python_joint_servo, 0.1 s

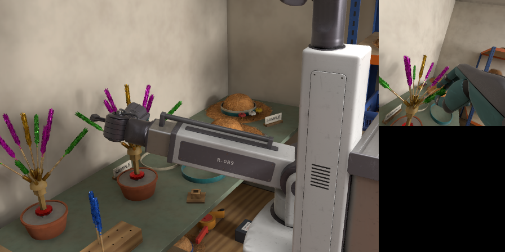R joints -22 101 47 -75 -90 103, 643 9 1132, 49 -47 -73, 2 -83 55, 14, tips 14 34 122, 24 65 123, 6 61 122, -8 30 73, -17 31 65. Torso joints 607. Base. Camera -310 1002 1696, 54 -75 -40, -82 -57 -5
arm.servo_j([-0.379, 1.771, 0.047, -1.309, -1.572, 1.790])
arm.gripper.move(0.014)
arm.move_thumb(0.014, 0.034, 0.122)
arm.move_index(0.024, 0.065, 0.123)
arm.move_middle(0.006, 0.061, 0.122)
arm.move_ring(-0.008, 0.030, 0.073)
arm.move_little(-0.017, 0.031, 0.065)
torso.move(0.607)
base.move(0.000, 0.000, 0.000)

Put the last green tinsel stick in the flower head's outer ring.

arm.gripper.move(0.016)
arm.move_thumb(0.015, 0.032, 0.122)
arm.move_index(0.024, 0.063, 0.123)
arm.move_middle(0.006, 0.062, 0.122)
arm.move_ring(-0.008, 0.031, 0.076)
arm.move_little(-0.017, 0.032, 0.066)
